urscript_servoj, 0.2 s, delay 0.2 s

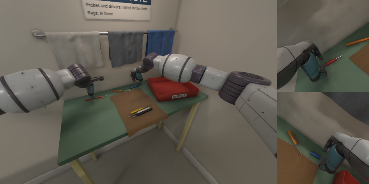R joints 119 42 -80 77 70 -52 20, 986 -227 43, 10 3 -99, 94 32 10, 10, tips 24 36 133, 26 80 135, 8 54 93. L joints 121 36 -86 93 47 -74 70, 915 107 27, 8 1 -100, -99 -13 -8, 10, tips 24 -37 133, 26 -80 135, 9 -54 93. Torso joints 269. Base. Head -17 33. Camera 266 -26 438, 80 -25 -54, -29 -96 0
servoj([2.0782, 0.7406, -1.4036, 1.3437, 1.2263, -0.9046, 0.3445]) # right
rq_move(233) # right
set_thumb([0.024, 0.036, 0.133]) # right
set_index([0.026, 0.080, 0.135]) # right
set_middle([0.008, 0.054, 0.093]) # right
servoj([2.1105, 0.6206, -1.5045, 1.6159, 0.8209, -1.2895, 1.2199]) # left
rq_move(235) # left
set_thumb([0.024, -0.037, 0.133]) # left
set_index([0.026, -0.080, 0.135]) # left
set_middle([0.009, -0.054, 0.093]) # left
set_torso([0.269])
set_base([0.000, 0.000, 0.0000])
set_head([-0.2970, 0.5757])

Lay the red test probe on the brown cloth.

servoj([2.0613, 0.7317, -1.4027, 1.3269, 1.2184, -0.8888, 0.3392]) # right
set_thumb([0.024, 0.037, 0.133]) # right
servoj([2.1090, 0.6208, -1.5045, 1.6157, 0.8199, -1.2881, 1.2204]) # left
set_base([0.000, 0.000, 0.0001])
